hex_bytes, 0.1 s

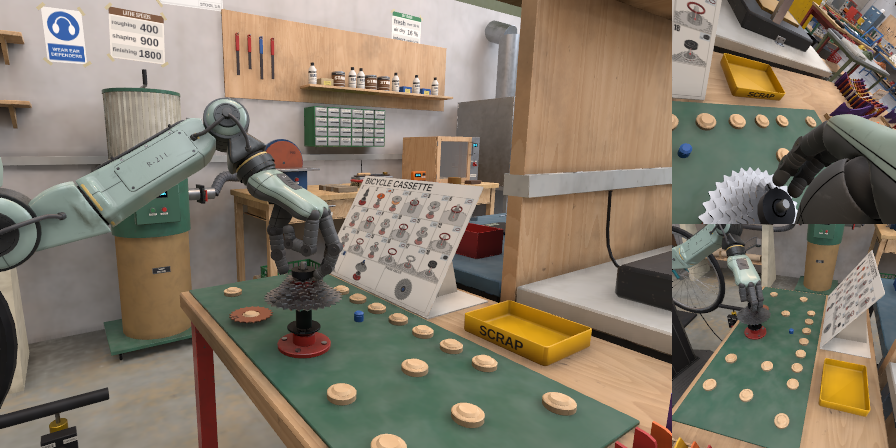R -56 195 697, 0 100 -1, 96 0 -29, 48, tips 19 23 149, 31 90 150, 8 90 150, -13 48 76. Base. Camera 340, 0 18 98, 100 0 0

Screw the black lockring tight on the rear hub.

7F78007FD805800637943800800800800800800800800800800800800800800800
